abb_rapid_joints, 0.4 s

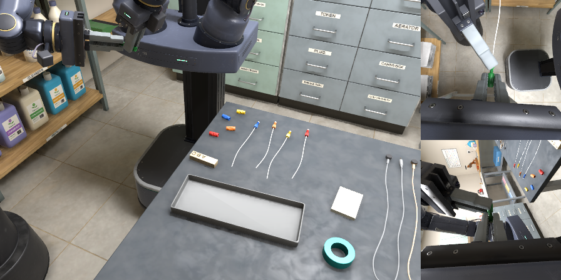R joints -5 57 3 69 48 93 149, 475 42 1047, -53 83 -19, 8 -17 -98, 8. L joints -17 27 -9 89 14 66 86, 474 77 1050, -6 -47 -88, -99 13 0, 11. Torso joints 516. Camera 1110 507 1399, -71 -27 -65, -35 94 0
T_ROB_R: MoveAbsJ [-5.0,56.8,3.2,69.4,48.4,93.3,149.0], vmax, fine, tool0;
T_ROB_R: g_MoveTo 7.7;
T_ROB_L: MoveAbsJ [-16.6,27.4,-8.6,89.3,13.9,66.4,86.0], vmax, fine, tool0;
T_ROB_L: g_MoveTo 11.0;
Set_torso [516.4];

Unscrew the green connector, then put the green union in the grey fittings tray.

T_ROB_R: MoveAbsJ [-13.4,42.4,1.0,79.3,32.9,73.3,122.9], vmax, fine, tool0;
T_ROB_R: g_MoveTo 0.0;
T_ROB_L: MoveAbsJ [-16.7,27.4,-8.6,89.3,13.7,66.5,86.1], vmax, fine, tool0;
T_ROB_L: g_MoveTo 0.0;
